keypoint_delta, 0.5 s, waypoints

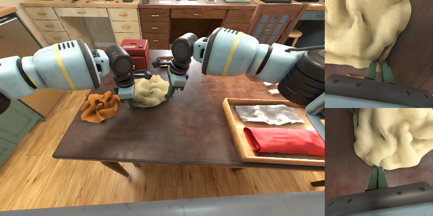R 35 388 385, -18 98 -1, -13 -2 99, 2. L -133 410 344, 0 100 0, 12 0 -99, 14. Base. Head -3 52. Camera 424, 0 79 62, 100 0 0

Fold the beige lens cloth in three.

R500500501499501504500501495 L500498501498501512501501484
